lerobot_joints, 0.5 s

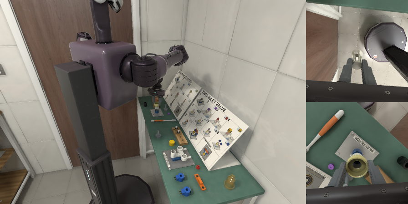R joints 93 -5 -123 74 -59 12 -17, 477 47 93, 0 -1 -100, -13 99 -1, 45. L joints 113 66 -128 139 -72 -7 123, 305 241 177, 0 0 -100, -58 -81 0, 19. Torso joints 858. Base. Camera -348 -632 701, 66 57 -49, 66 -75 0
{"right_j1.pos": 93.5, "right_j2.pos": -4.7, "right_j3.pos": -122.7, "right_j4.pos": 73.5, "right_j5.pos": -59.2, "right_j6.pos": 12.0, "right_j7.pos": -16.8, "right_grip.pos": 41, "left_j1.pos": 113.5, "left_j2.pos": 65.8, "left_j3.pos": -128.3, "left_j4.pos": 139.0, "left_j5.pos": -71.7, "left_j6.pos": -6.5, "left_j7.pos": 123.4, "left_grip.pos": 17, "t1.pos": 857.7, "forward.pos": 0.0, "left.pos": 0.0, "turn_left.pos": 0.0}

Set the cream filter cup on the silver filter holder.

{"right_j1.pos": 85.2, "right_j2.pos": -1.4, "right_j3.pos": -111.3, "right_j4.pos": 69.8, "right_j5.pos": -68.6, "right_j6.pos": 2.6, "right_j7.pos": 37.2, "right_grip.pos": 32, "left_j1.pos": 113.2, "left_j2.pos": 65.7, "left_j3.pos": -128.5, "left_j4.pos": 138.8, "left_j5.pos": -71.4, "left_j6.pos": -6.7, "left_j7.pos": 123.2, "left_grip.pos": 0, "t1.pos": 859.0, "forward.pos": 0.0, "left.pos": 0.1, "turn_left.pos": 0.0}
